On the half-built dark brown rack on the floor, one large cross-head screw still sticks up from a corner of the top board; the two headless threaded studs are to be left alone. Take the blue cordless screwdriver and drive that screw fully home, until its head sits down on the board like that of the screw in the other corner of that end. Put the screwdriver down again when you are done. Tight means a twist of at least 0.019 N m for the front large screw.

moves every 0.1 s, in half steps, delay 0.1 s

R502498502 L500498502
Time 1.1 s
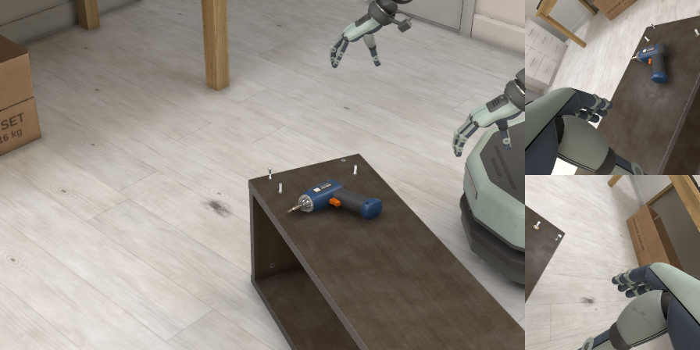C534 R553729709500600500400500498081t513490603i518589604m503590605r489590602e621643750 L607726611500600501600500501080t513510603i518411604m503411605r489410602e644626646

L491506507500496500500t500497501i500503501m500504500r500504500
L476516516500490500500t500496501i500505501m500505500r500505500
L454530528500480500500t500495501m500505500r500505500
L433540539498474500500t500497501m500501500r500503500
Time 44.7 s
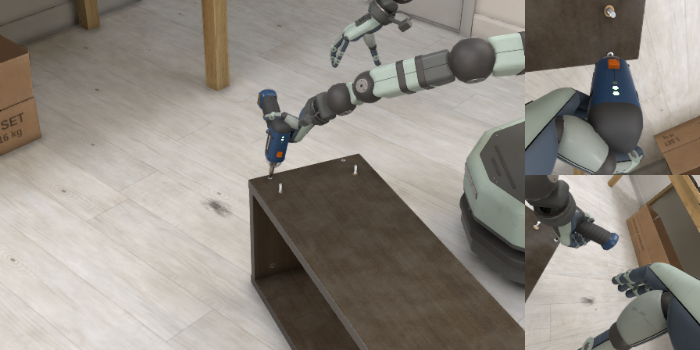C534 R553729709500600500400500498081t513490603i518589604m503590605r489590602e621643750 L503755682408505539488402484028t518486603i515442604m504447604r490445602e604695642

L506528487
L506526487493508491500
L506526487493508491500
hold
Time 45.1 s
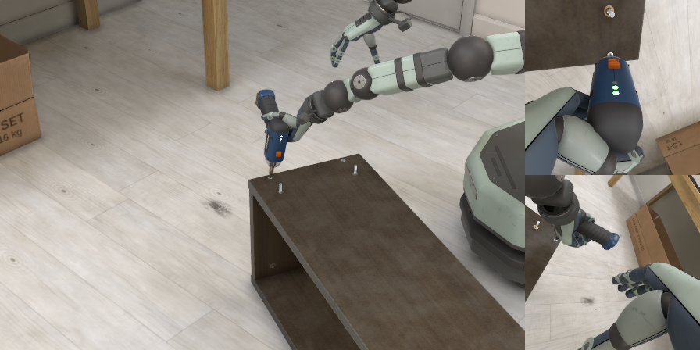C534 R553729709500600500400500498081t513490603i518589604m503590605r489590602e621643750 L502755683408508539485402485028t518486603i515442604m504447604r490445602e604695645

L510526486493506495500
hold
hold
L510526486
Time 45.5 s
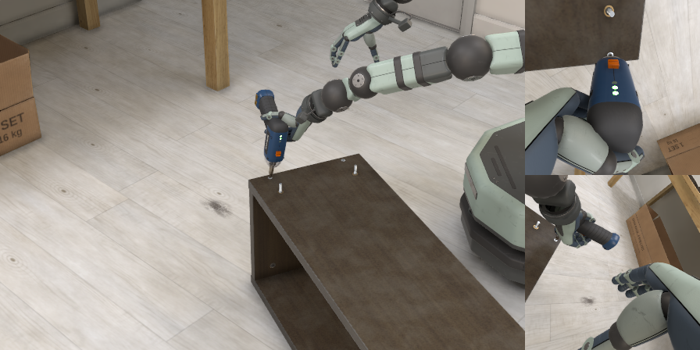C534 R553728709500600500400500498081t513490603i518589604m503590605r489590602e621643750 L502755683408509539485402486028t518486603i515442604m504447604r490445602e603695646

hold
L510518486t498469491i502514496m500503498
L510482486t497476495i502510498m500501499
L508448485t496481497i502507499m500499500
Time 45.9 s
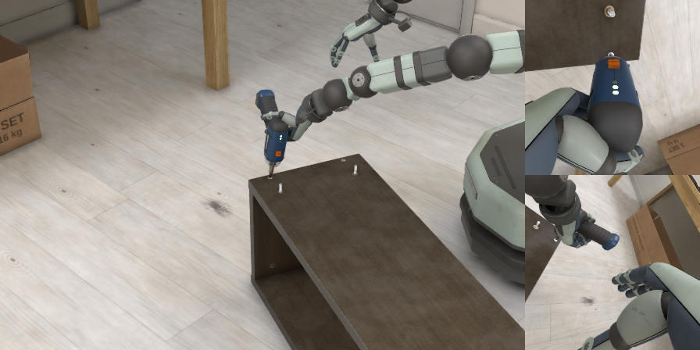C534 R553729709500600500400500498081t513490603i518589604m503590605r489590602e621643750 L502755683408510539484402486028t518485603i516442604m503447604r490445602e603695645

L504436489t495489499i501507499
L504446499t497497500i500507499r500503499
R502498502 L505470503t500500501i499506500r500501500
R502500502 L500480502t501499501i499505500
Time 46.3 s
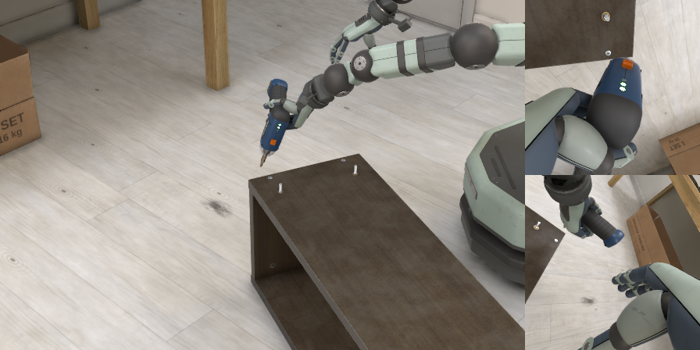C534 R553729709500600500400500498081t513490603i518589604m503590605r489590602e621642750 L503745681409511541482402488025t514479603i518439605m503444604r490445602e604686641

L500488502t502499500m500501500
L502492500t502499500i500505499r500501500
Li500505499m501500500
Lt500498500
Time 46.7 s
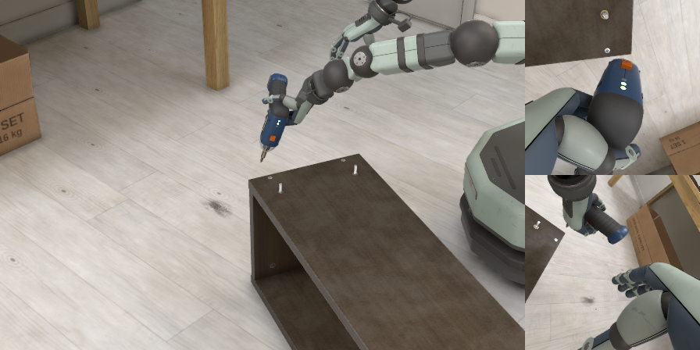C534 R553729709500600500400500499081t513490603i518589604m503590605r489590602e621642750 L503743681410511541482402488029t517482604i517438605m503444605r490446602e604685641

Lt499498500
Lm500501500
Lt499498500
hold
Li500505500
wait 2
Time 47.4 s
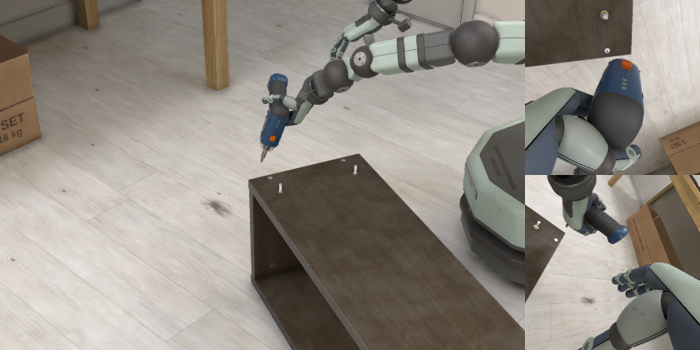C534 R553729709500600500400500498081t513490603i518589604m503590605r489590602e621642750 L503743681410511541482402488030t516483604i518437605m504443605r490446602e604685641

L507498495494504499500
L511498490487510496500i499506499
L516496485479516495500
L518494483473522494500
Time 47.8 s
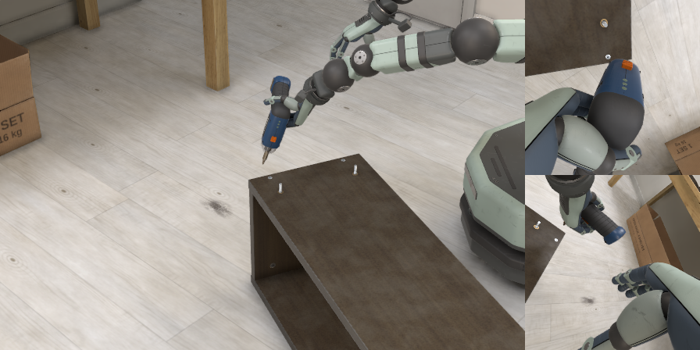C534 R553729709500600500400500498081t513490603i518589604m503590605r489590602e621642750 L504744680412516545480402495030t516483604i517437605m504443605r490446602e604684641

L519494481471524495500
L519494481471522495500
L522496482470522493500
R500498502 L522494482470522493500
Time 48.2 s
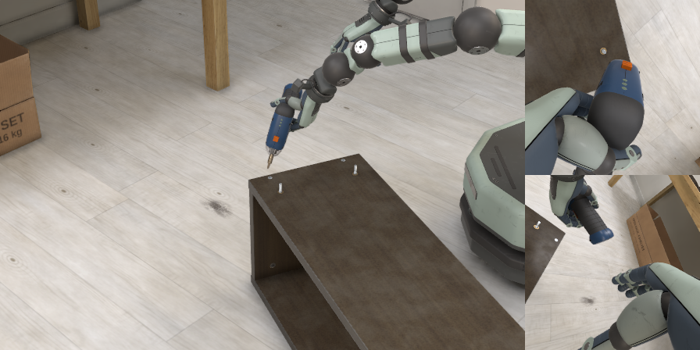C534 R553729709500600500400500498081t513490603i518589604m503590605r489590602e621642750 L509744676421530554478405520030t516483604i517437605m504443605r490446602e605678642

L519494481471524495500
L520496483471524495500
L520496483470522493500
L520496483470522493500
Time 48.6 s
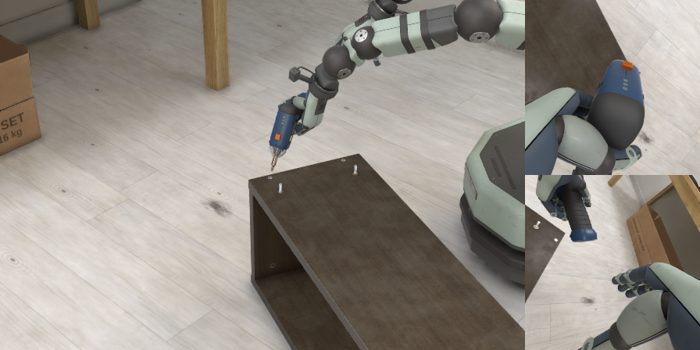C534 R553729709500600500400500498081t513490603i518589604m503590605r489590602e621642750 L513744672433546559479413544030t516483604i517437605m504443605r490446602e606674646

L520494483471522495500
L520496483471522495500
L520496483471524495500
L520496485471524495500
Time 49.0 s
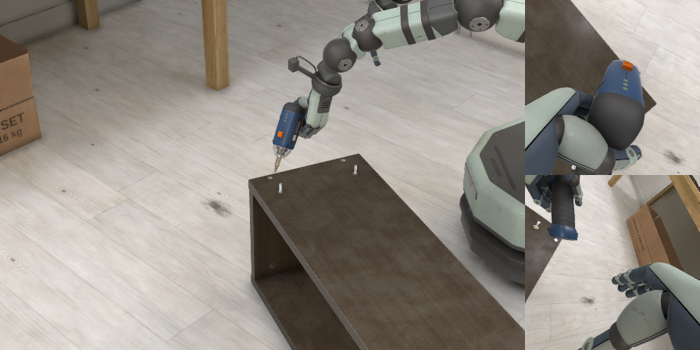C534 R553729709500600500400500498081t513490603i518589604m503590605r489590602e621642750 L517744668446561558484425564030t516483604i517437605m504443605r490446602e606670650

L520496485470522493500
L520496485470522493500
L520496485471522495500
L520496485471522495500
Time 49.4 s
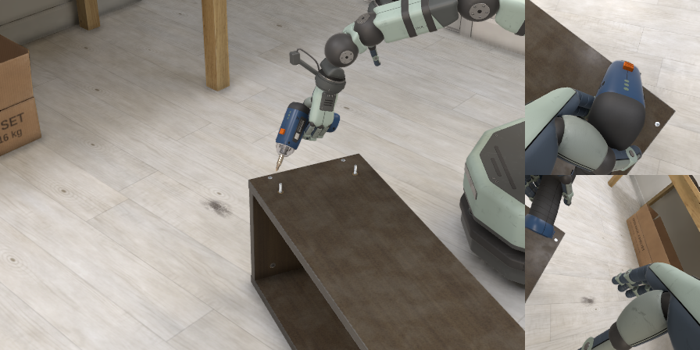C534 R553729709500600500400500498081t513490603i518589604m503590605r489590602e621642750 L522745664459575551494442581031t516483604i517437605m504443605r490446602e607667656

L520498483471522495500
L522504482471524495500
L523510482471524495500
L523516482471522495500
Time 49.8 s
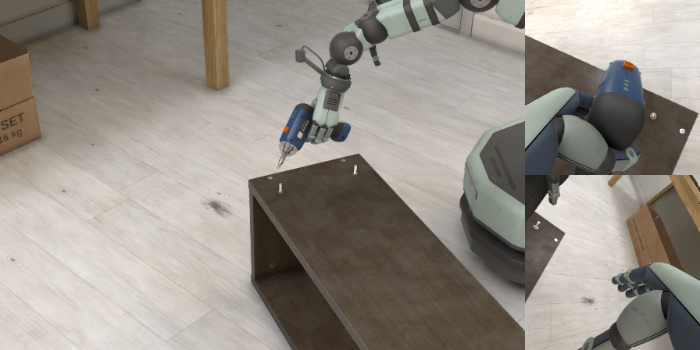C534 R553729709500600500400500498081t513490603i518589604m503590605r489590602e621642750 L526746660470587540507460591031t516484604i517438605m503442605r490446602e608665661

L523518480471522495500
L525518482470522493500
L525518482470522493500
L523520482471522495500
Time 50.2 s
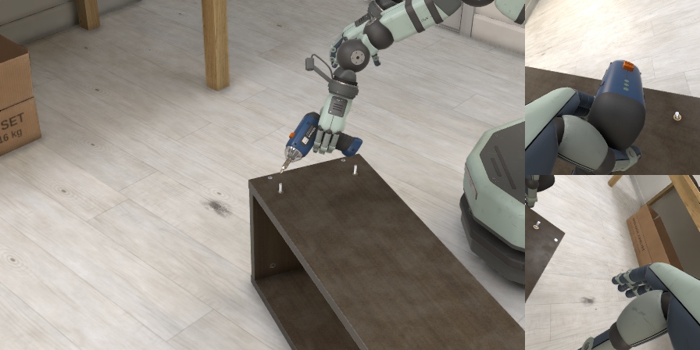C534 R553729709500600500400500498081t513490603i518589604m503590605r489590602e621642750 L531751656481595525522480596031t516484604i517438605m503442605r490446602e609664667

L523520482471522495500
L525518482471524495500
L525518482471524495500e500512514
L525518482471522495500e494516503
